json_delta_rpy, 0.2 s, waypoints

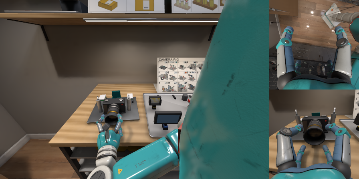R 381 -252 61, 68 -73 -6, -52 -43 -74, 80, tips 0 -47 123, 46 0 123, 0 47 123, -47 0 123. L 324 425 627, 0 0 -100, 0 -100 0, 126, tips 0 73 123, 73 0 123, 0 -73 123, -73 0 123. Base. Head -55 28. Camera 128 -74 386, 51 -72 -47, -82 -57 0

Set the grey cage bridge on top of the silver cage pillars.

{"right": {"position": {"x": -11.8, "y": 5.4, "z": 7.3}, "rotation": {"roll": 13.0, "pitch": -1.7, "yaw": 4.3}, "thumb": {"thumb_x": 0.0, "thumb_y": 0.1, "thumb_z": 0.0}, "index": {"index_x": -0.1, "index_y": 0.0, "index_z": 0.1}, "middle": {"middle_x": 0.0, "middle_y": -0.3, "middle_z": 0.2}, "ring": {"ring_x": 0.2, "ring_y": 0.0, "ring_z": 0.1}}, "left": {"position": {"x": -0.1, "y": -0.4, "z": 0.2}}, "base": {"forward": 0.2, "left": -0.1, "turn_left": 0.0}}
